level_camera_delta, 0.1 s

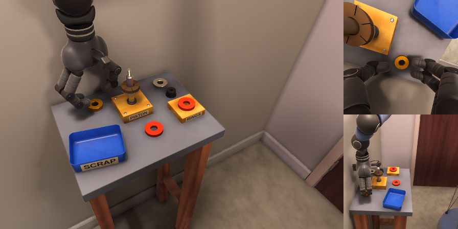R -188 435 502, 0 100 0, -69 0 -72, 48, tips 0 -36 159, 15 34 160, -15 35 160. Camera 476, 4 70 71, 100 -5 0

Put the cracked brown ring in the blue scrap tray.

R523462499499500499499t500500500i500501500m500500500
